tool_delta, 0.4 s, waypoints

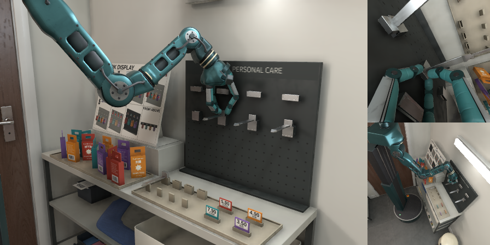R 117 174 979, 14 98 17, -97 11 21, 17, tips 0 -22 152, 5 3 145, -18 11 151. Base. Camera 427, 0 21 98, 100 0 0

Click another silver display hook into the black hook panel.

R506504494500500500503t500499499i502501500m499501499 B500500500
